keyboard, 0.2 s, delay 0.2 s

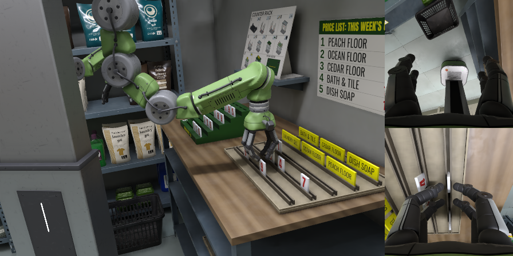R 182 420 955, 0 100 0, -98 0 -22, 17, tips 19 -17 147, 18 16 146, -18 16 146, -18 -16 146. L -411 336 1594, 0 100 0, 98 0 -19, 126, tips 18 74 147, 18 -74 147, -18 -74 147, -18 74 147. Base. Camera 503, -3 31 95, 100 9 0

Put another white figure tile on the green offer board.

R> f3 x11 thumb 0 1 0 index 0 -1 0 middle 0 -1 0 ring 0 1 0
